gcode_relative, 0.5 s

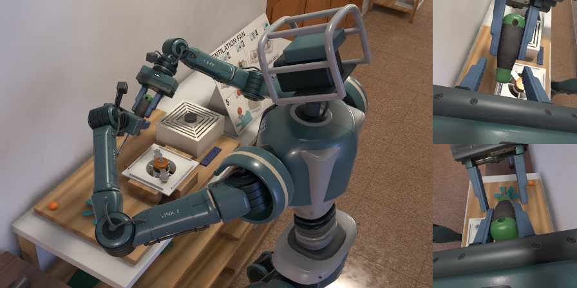R 498 87 266, -7 81 -58, 97 19 14, 31. L 493 118 255, 22 -79 -57, -97 -17 -15, 60. Base. Camera -382 1054 1220, 42 -65 -63, -81 -58 6

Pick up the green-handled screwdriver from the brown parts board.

T1 G91 G1 X-0.6 Y-10.9 Z0.7 A-9.3 B-15.1 C14.4 S24.9
T2 G91 G1 X-10.1 Y34.2 Z24.1 A0.3 B0.1 C0.3 S59.9
